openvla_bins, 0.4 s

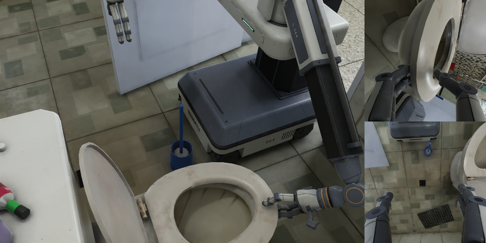R -192 -291 1016, 0 65 76, 39 70 -60, 126, tips 0 -75 146, 12 74 147, -12 74 147. L 274 263 1055, -82 27 50, -55 -57 -61, 31, tips 0 25 145, 12 -23 147, -12 -24 147. Camera 1377, 0 -65 -76

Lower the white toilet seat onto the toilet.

128 128 128 128 128 128 255 128 128 128 128 128 128 128 128 128 127 133 133 126 126 130 60 128 128 128 128 128 128 128 128 128
